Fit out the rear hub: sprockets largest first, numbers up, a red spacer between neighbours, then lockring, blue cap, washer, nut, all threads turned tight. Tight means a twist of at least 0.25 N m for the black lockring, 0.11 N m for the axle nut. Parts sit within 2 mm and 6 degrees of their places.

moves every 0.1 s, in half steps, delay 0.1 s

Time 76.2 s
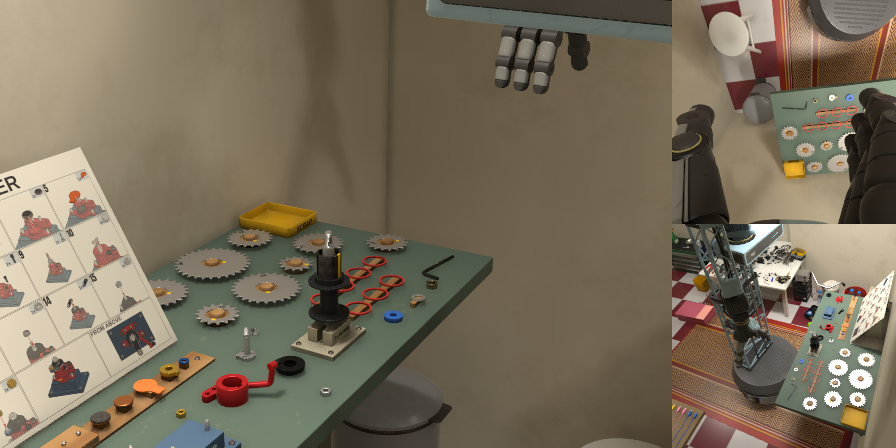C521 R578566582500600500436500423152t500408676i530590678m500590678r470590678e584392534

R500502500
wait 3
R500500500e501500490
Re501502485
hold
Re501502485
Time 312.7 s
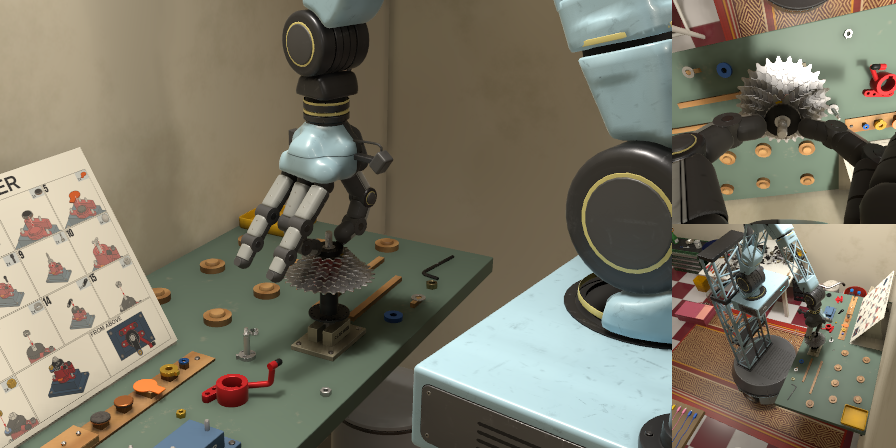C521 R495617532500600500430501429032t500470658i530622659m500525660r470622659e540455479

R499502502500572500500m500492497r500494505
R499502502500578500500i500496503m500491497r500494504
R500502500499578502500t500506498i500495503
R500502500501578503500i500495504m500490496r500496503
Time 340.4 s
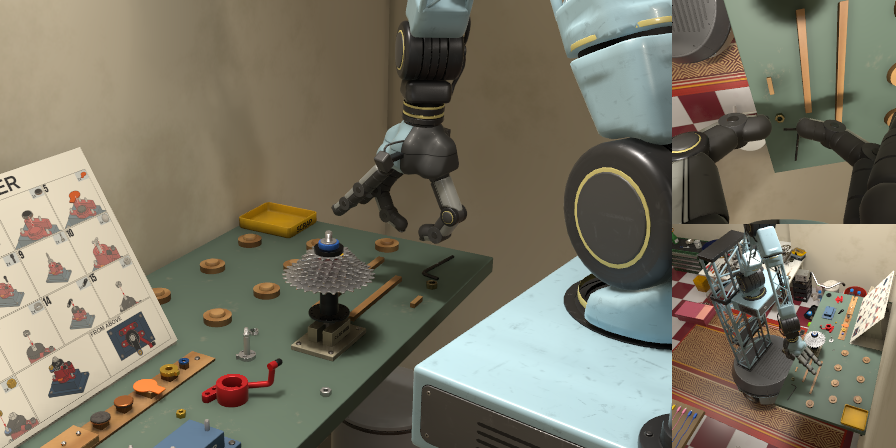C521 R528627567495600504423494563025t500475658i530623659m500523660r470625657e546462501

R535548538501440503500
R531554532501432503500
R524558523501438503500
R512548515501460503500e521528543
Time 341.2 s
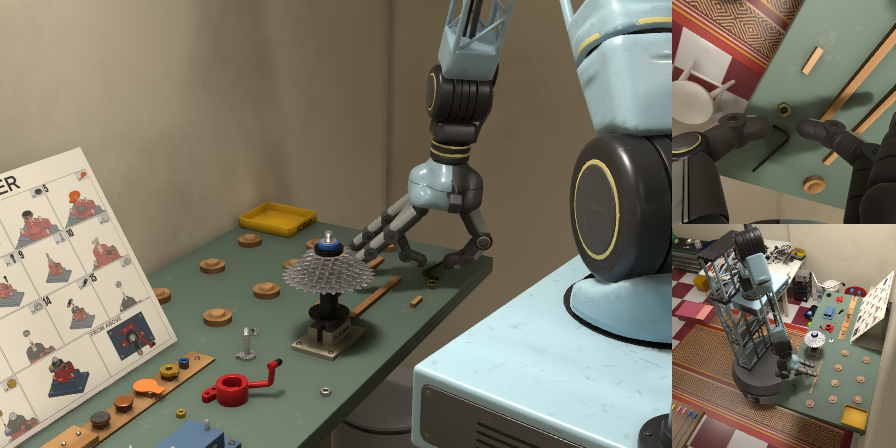C521 R537644577491600500400491502025t500475658i530622659m500523660r470625657e559474523

hold
R500506500
R498516499
R496524499
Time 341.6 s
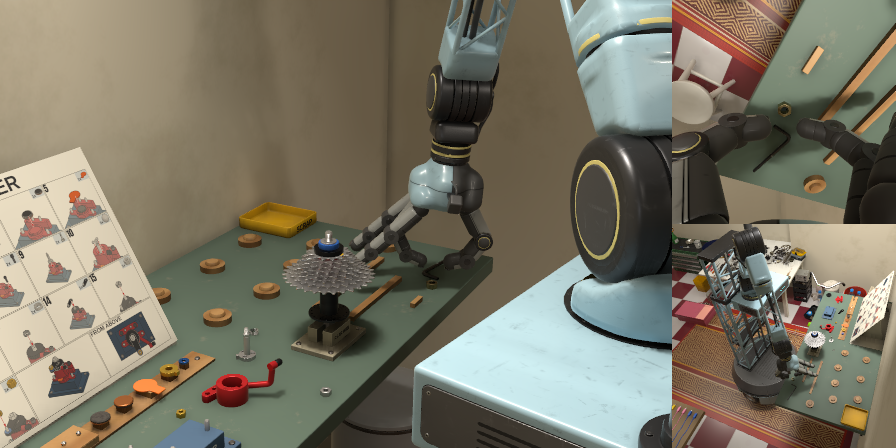C521 R537644577491600500400491503025t500475658i530622659m500523660r470625657e559474523

R496528501
R496524501
R498520499
R498514499
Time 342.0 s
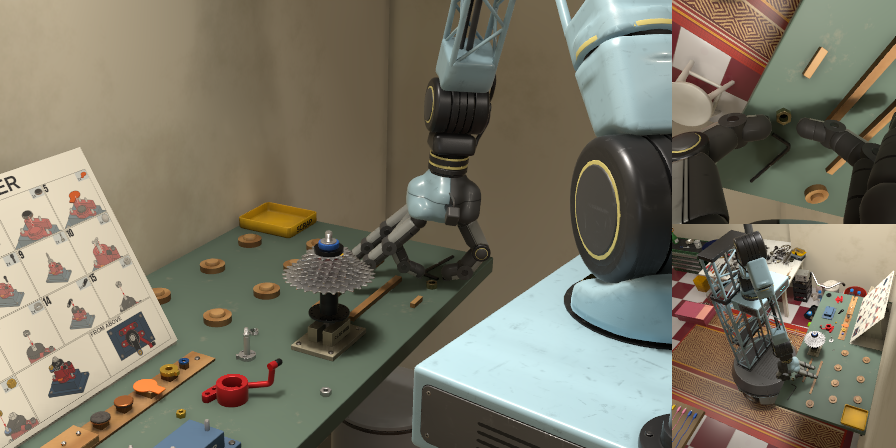C521 R536649577491600500400491503025t500475658i530622659m500523660r470625657e558477526

R500508500
R500504500t500503500i500502498m500497500
R500504500t500505500m500495500
R500504500
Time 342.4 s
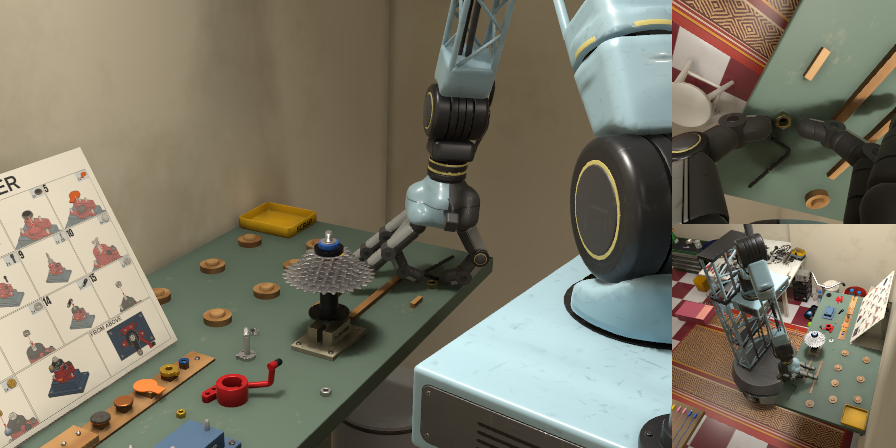C521 R536651577491600500400491503024t500475658i530622659m500523660r470625657e558479528

R500504500t500504500m500495500
Rt500503500m500495500
Rt500503500m500495500
Rt500503500m500495500
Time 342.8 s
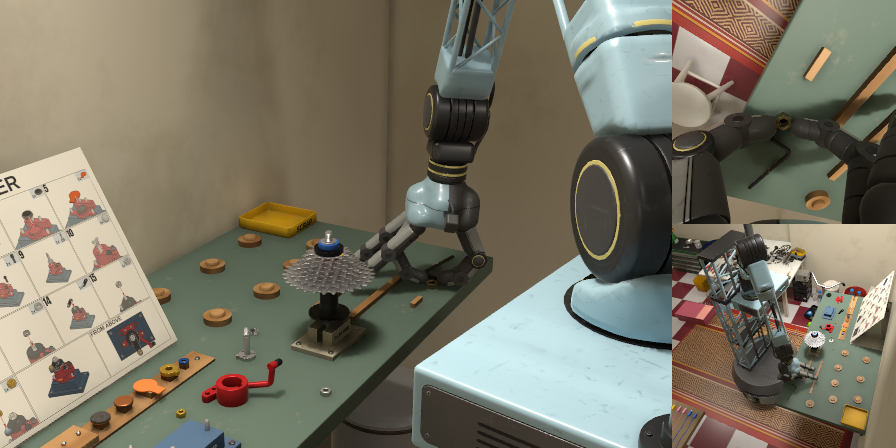C521 R536651577491600500400491503013t500480658i530621660m500517660r470625657e558479528

Rt500504500m500495500
Rt500500499m500498499
R500502500t500502497i500501499m500494496r500497502
Rt500505496i500496503m500490494r500493506
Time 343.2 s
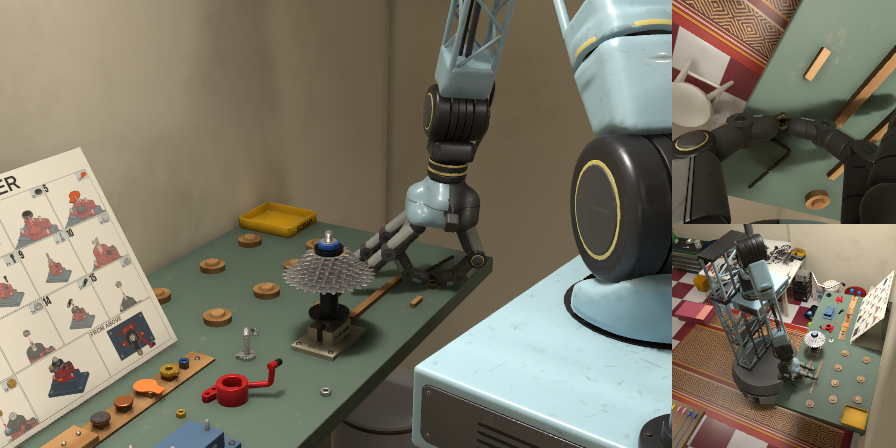C521 R536651577491600500400491503010t500482659i530621660m500514661r470625657e558479528

R500500500i500493506m500490494r500493506
R500498500t500507497i500492506m500489495r500492506
R500496500i500495504r500492506
R501492498i500496503m500489494r500492506
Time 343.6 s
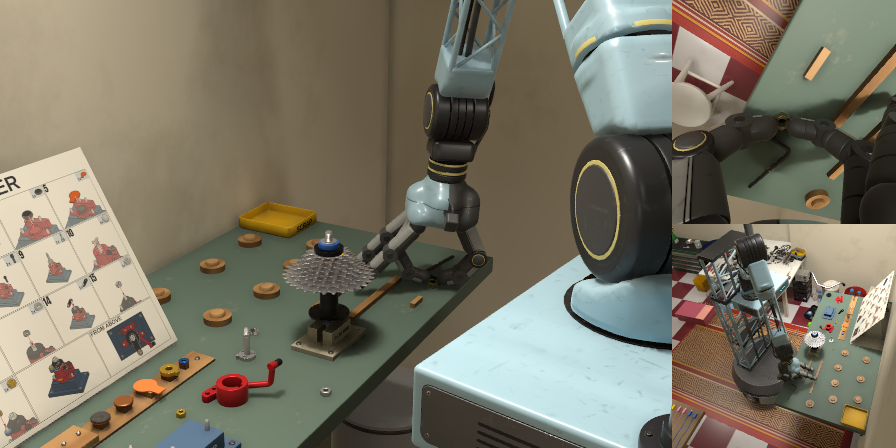C521 R536651577491600500400491503010t500481658i530614666m500514660r470617664e558479528

R503484499i500495503r500492505
R503476499i500497502r500492505
R504466501r500493504
R504466501i500497502r500493504
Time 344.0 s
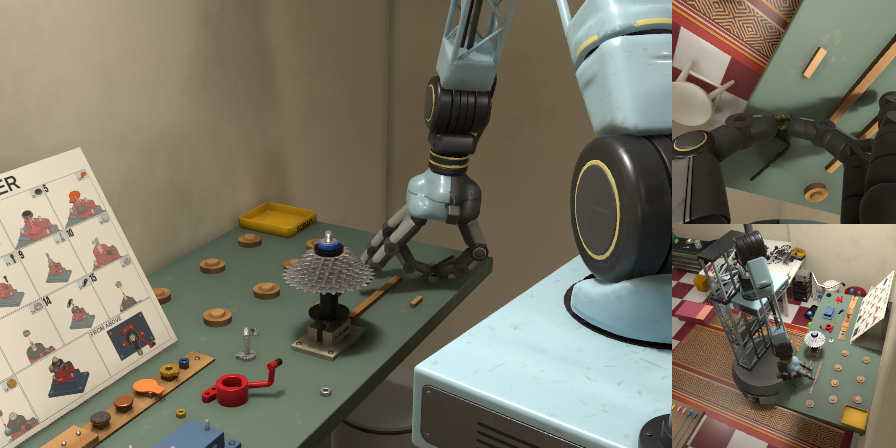C521 R536647577491600500400491503009t500481658i530608670m500514660r470607671e559476525

R503480499
Ri500498501r500495502
hold
Rr500497501
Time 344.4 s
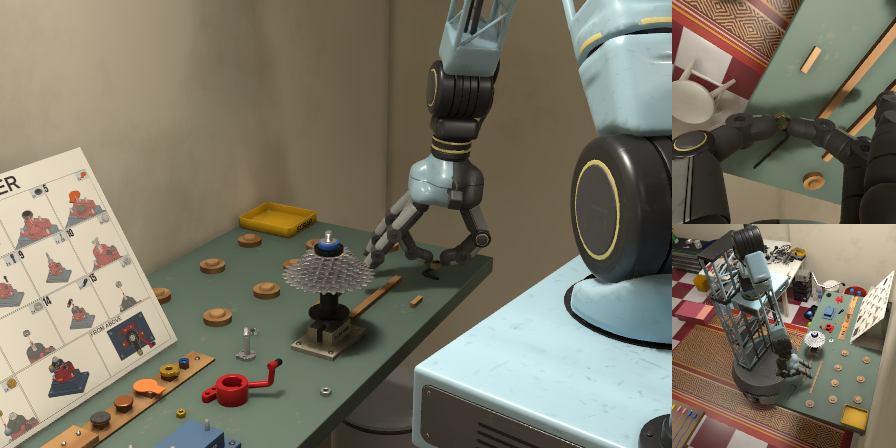C521 R537642577491600500400491503009t500481658i530605672m500514660r470600674e560473521

R500496500i500498501r500496502
R500484500
R499468497500494500500i500497502
R498450495500476500500
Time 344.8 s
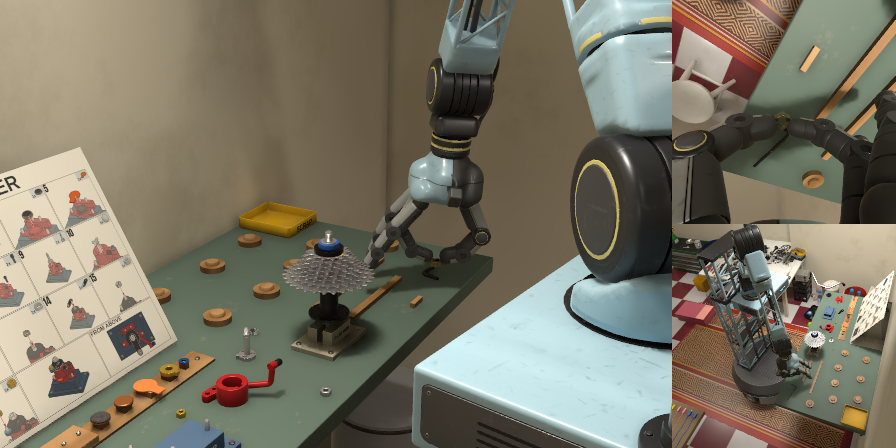C521 R537641577491600500400491503009t500481658i530604672m500514660r470595676e560472520

R491432490500458500500
R476418477500442500500i500500499
R461416461500434500500
R448426443499430497500i500500499
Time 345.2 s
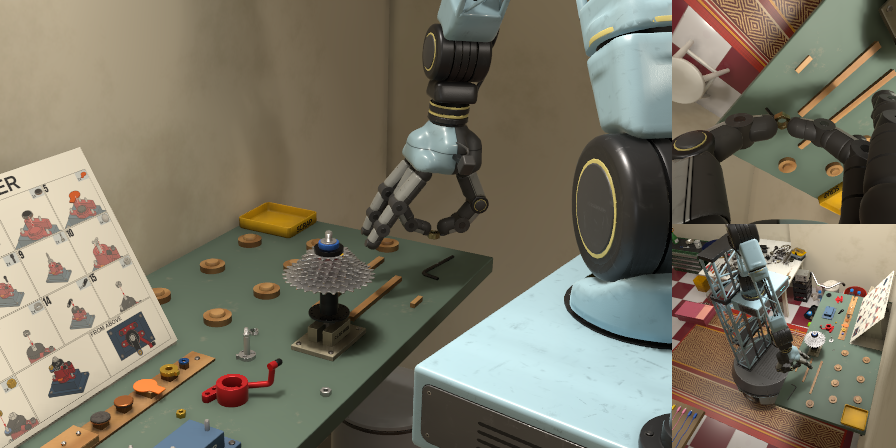C521 R534626574491600498404491475009t500481658i530602674m500514660r470594677e564465510

R441438434499430497500i500496502
R432448429499430497500i500494503
R429454426498430499500
R429456424498430499500
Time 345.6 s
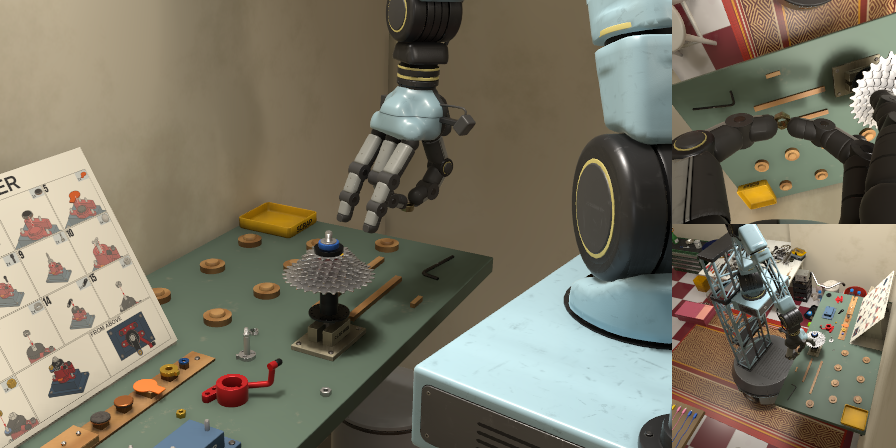C521 R522612561494600495429492430009t500481658i530599675m500514660r470594677e564457496

R429456424500430500500i500497501
R428456423500430500500
R429468426498430499500
R435494432498430499500
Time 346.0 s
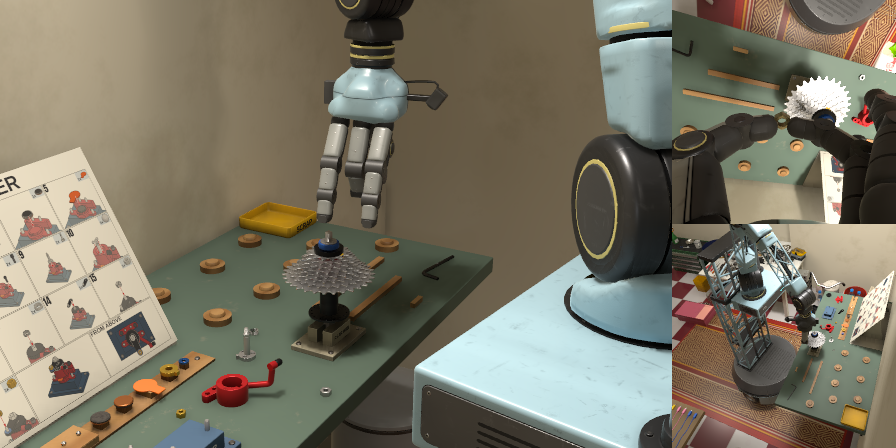C521 R507601544498600493474493404009t500481658i530594676m500514660r470594677e562453485

R447520445500432500500
R467540467500438500500
R486546485499452502500
R497536497499476502500
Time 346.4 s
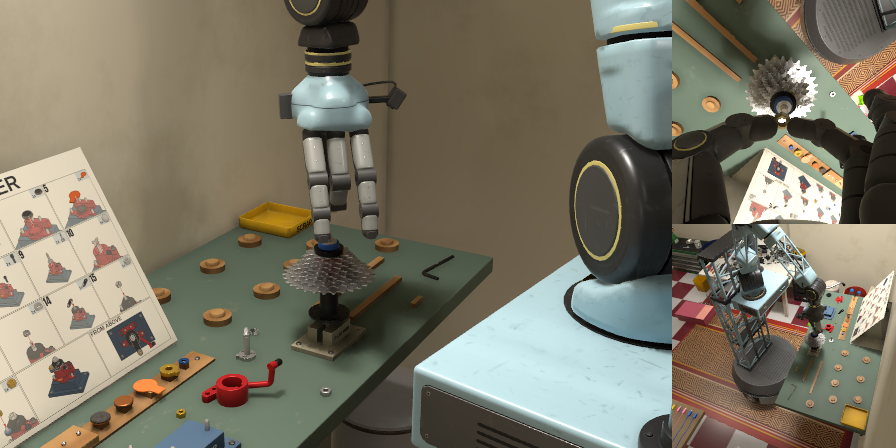C521 R496604533502600494525494403009t500481658i530594676m500514660r470594677e559454486

R500520500
hold
hold
hold
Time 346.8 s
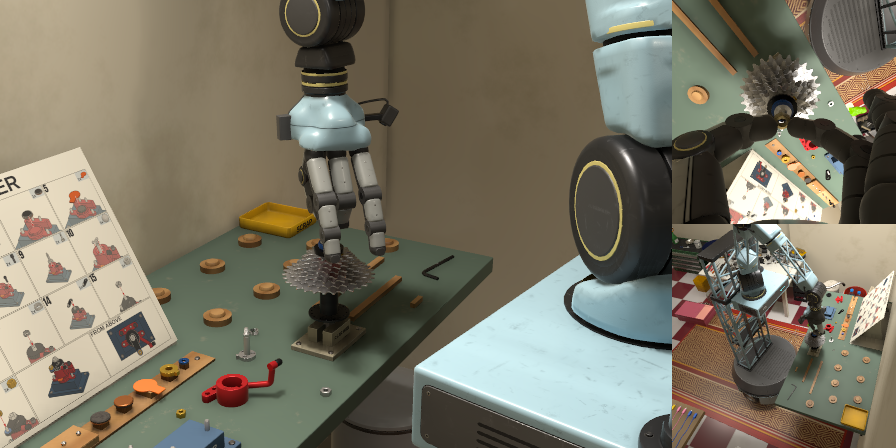C521 R495609532502600494535493407009t500481658i530594676m500514660r470594677e558455490

hold
hold
R499506497497500501500
R499508496
R501510498499500502500
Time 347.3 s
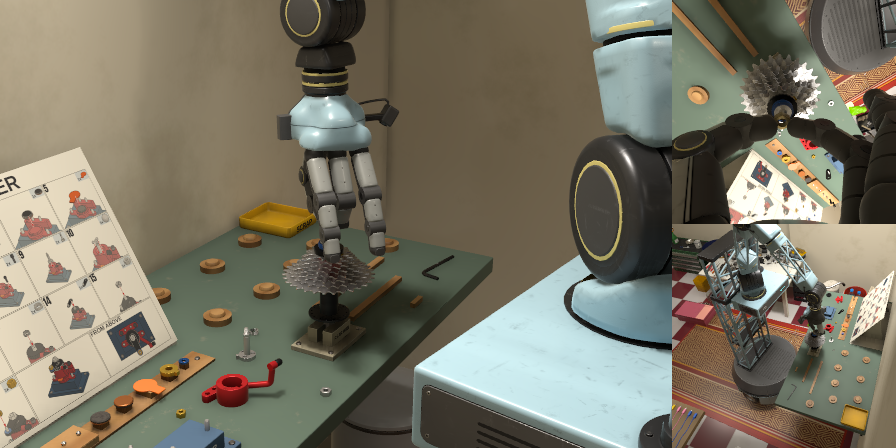C521 R495609532502600493535493406009t500481658i530594676m500514660r470594677e558455490

R501510498
R500510500
R500510500
R500510500
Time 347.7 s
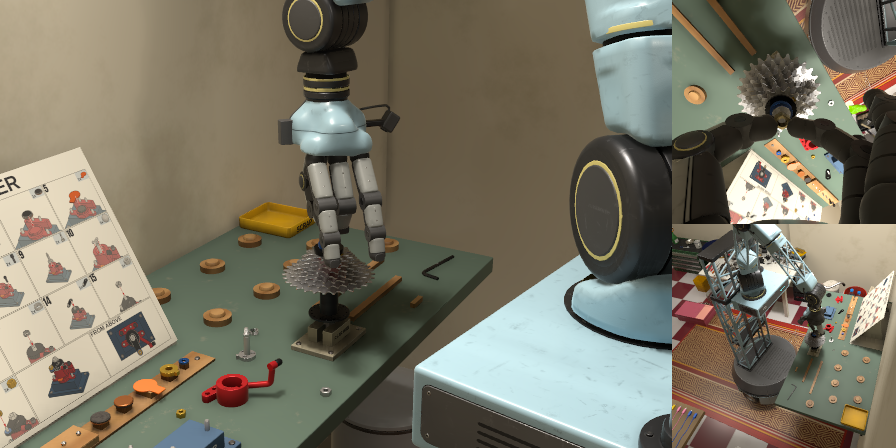C521 R495610532501600493535493406009t500481658i530594676m500514660r470594677e558456492

R500510500
R500506500
hold
hold
R500504500502534501500t500508496i500502499m500487492r500501499
